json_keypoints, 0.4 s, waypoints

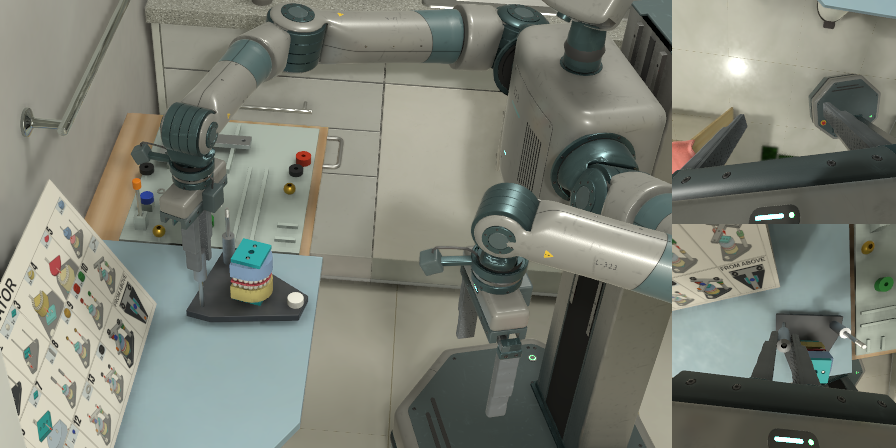R 697 75 130, 0 0 -100, -59 -81 0, 20. L 355 487 254, 0 0 -100, 0 -100 0, 128. Base. Camera 757 1380 1319, -16 -74 -65, -98 19 3
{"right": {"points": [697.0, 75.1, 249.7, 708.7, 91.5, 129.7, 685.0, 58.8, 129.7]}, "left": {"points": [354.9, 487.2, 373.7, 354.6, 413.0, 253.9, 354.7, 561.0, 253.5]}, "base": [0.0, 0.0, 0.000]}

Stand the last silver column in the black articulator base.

{"right": {"points": [697.1, 74.4, 186.9, 702.6, 82.9, 66.9, 690.9, 66.7, 66.9]}, "left": {"points": [354.9, 486.8, 373.9, 354.7, 412.7, 253.9, 354.7, 560.7, 253.8]}, "base": [-0.1, 0.1, 0.001]}
